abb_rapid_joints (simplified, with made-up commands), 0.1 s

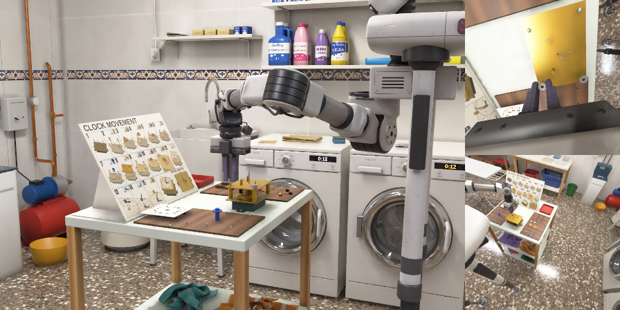R joints -69 110 88 122 73 81 -141, 640 39 91, 0 0 -100, -100 3 0, 14. Torso joints 624. Base. Camera 53 1456 403, 37 -91 -16, -93 -38 0
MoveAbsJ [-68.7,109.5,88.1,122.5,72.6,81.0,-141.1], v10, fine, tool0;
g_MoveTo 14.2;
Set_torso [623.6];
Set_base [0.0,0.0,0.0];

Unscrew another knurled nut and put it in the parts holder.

MoveAbsJ [-69.2,106.2,86.1,122.0,74.3,84.5,-116.1], v150, fine, tool0;
g_MoveTo 0.0;
Set_torso [622.6];
Set_base [0.0,-0.2,0.0];
